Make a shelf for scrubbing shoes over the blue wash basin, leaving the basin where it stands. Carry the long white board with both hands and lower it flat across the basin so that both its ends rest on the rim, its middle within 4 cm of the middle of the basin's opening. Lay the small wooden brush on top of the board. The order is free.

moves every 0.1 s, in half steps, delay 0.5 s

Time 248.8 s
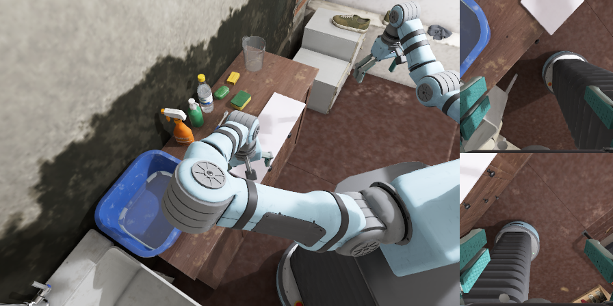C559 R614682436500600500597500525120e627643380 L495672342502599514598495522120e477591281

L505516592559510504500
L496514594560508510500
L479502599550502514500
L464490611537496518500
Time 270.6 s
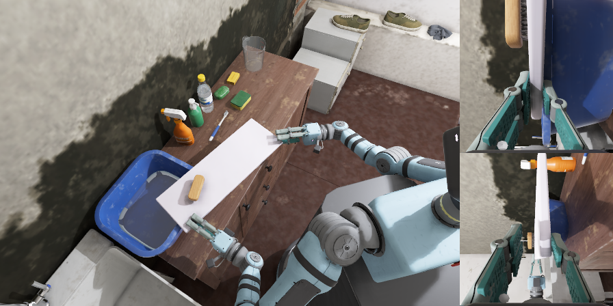C559 R530723398401500488501600500045e614699356 L451723317419499558498600499015e496683239

R539498504 L487500471503478497500
R550498504 L481500463503472497500
R546500504 L473498451504470498500
R534500502 L467498442504470500500
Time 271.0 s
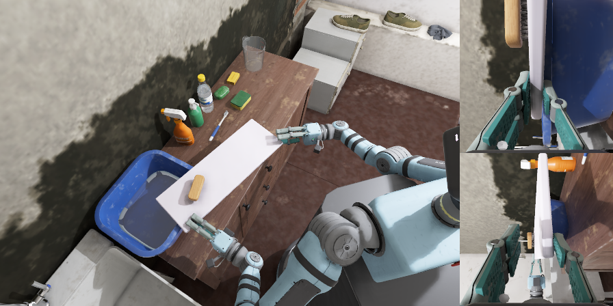C559 R531723399401501488501600500045e615700356 L451723316418499558498600499015e496683239

R518500501 L458498436506470499500
L453496431504474500500
L448494429505480502500
L446494434503486503500
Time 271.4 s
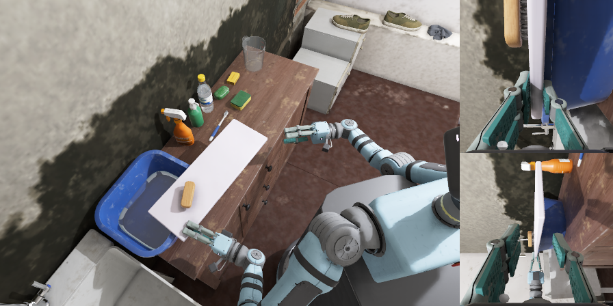C559 R541723400401501488501600500045e621705353 L447723308408500540499600499015e497685239

L444494440503490503500
L441494443503492501500
L432494452503496501500
L425494466503502501500
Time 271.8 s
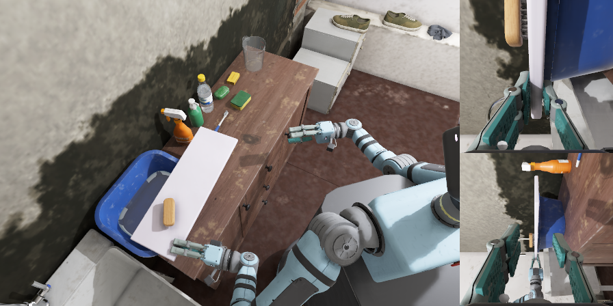C559 R543723400401501488501600500045e622706353 L436723293402500522500600501015e491678240

L429494488503506501500
L436496509504506500500
L450494525504504500500
L463494530
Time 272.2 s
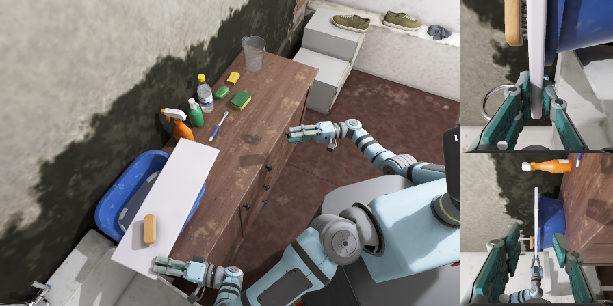C559 R543723400401501488501600500045e622706353 L422723280402500519500600500015e484669245

L480496529
L488496523
hold
L501494506
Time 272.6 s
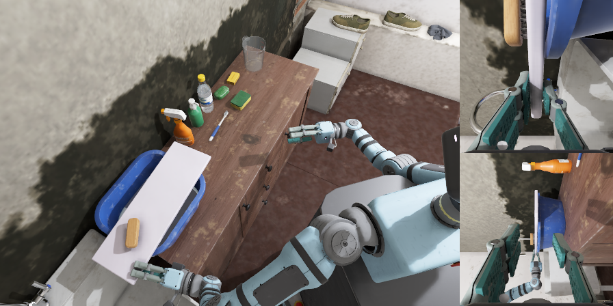C559 R543723400401501488501600500045e622706353 L407723281403500525500600500015e482669248

hold
hold
L503496501506502499500
hold
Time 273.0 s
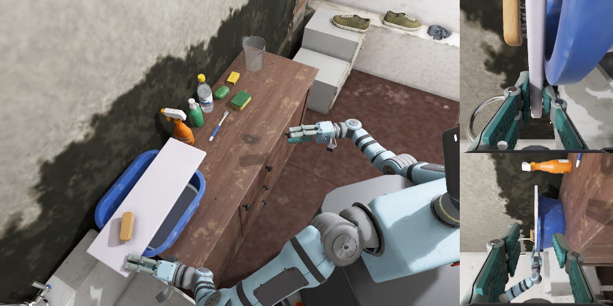C559 R543723400401501488501600500045e622706353 L403723285403500524500600500015e482672249

R504498500
R506498499 L504496500507500501500
hold
L503494501508500499500
R503498501
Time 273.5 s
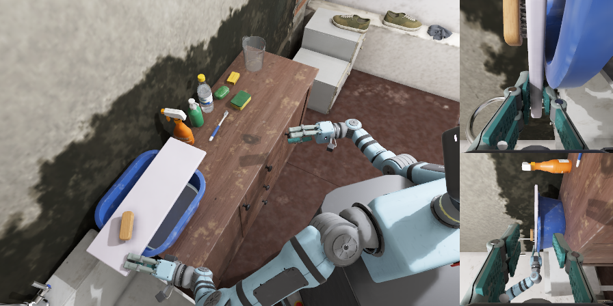C559 R543723400401501488501600500045e622706353 L403723285403500524500600500015e482672250

hold
L502498499
L504502498504500500500
L504504500498500501530
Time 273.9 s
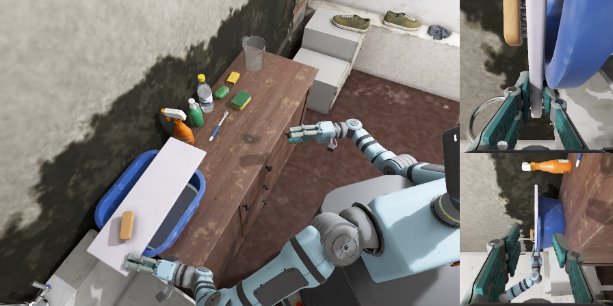C559 R543723400401501488501600500045e622706353 L404723286403500524500600500015e482672250

hold
L502500499
hold
hold
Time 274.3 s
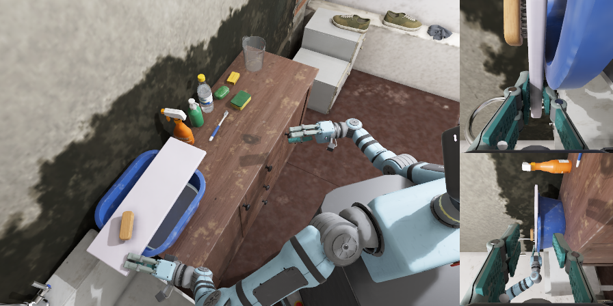C559 R543723400401501488501600500045e622706353 L403723286403500524500600501015e482672249

hold
L508500499
L522498495
L537498490
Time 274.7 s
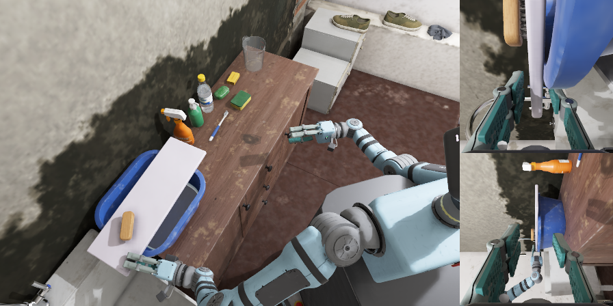C559 R544723400401500488501600500045e622706353 L404724286403500524500600500043e483673249

L551498488
L551498488500500500525
L545500488
L535500491
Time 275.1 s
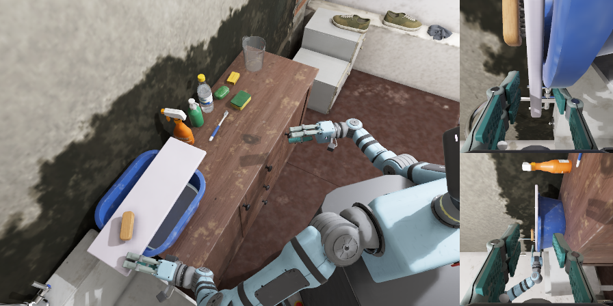C559 R543723400401501488501600500045e622706353 L405724285403500524500600500045e483672248

L525498493
L515498495
L508500499
hold
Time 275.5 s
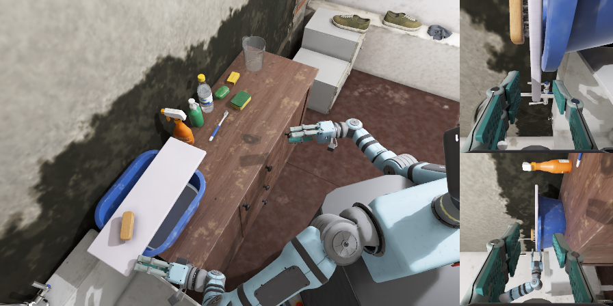C559 R544723400401500488501600500045e622706353 L416724283403501524501600500050e483669246

L500498500
hold
hold
hold
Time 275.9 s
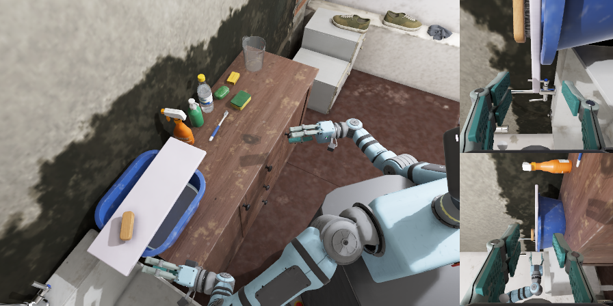C559 R544723400401501488501600500045e622706353 L421724281403501524501600500070e484668245

hold
hold
hold
hold
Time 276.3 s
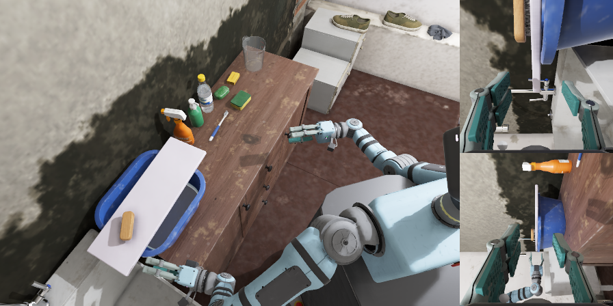C559 R544723400401501488501600500045e622706353 L421724281403500524500600500070e484668245

hold
hold
hold
hold
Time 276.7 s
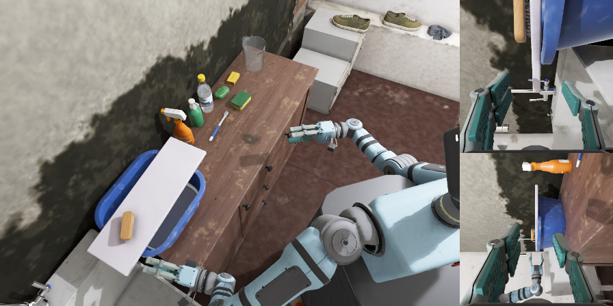C559 R544723400401501488501600500045e622706353 L421724281403500524500600500070e484668245

hold
hold
hold
hold
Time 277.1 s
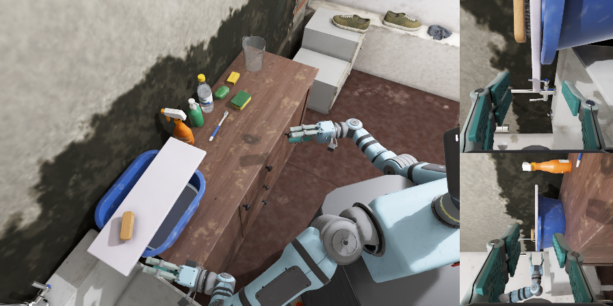C559 R544723400401501488501600500045e622706353 L421724281403500524500600500070e484668245

done
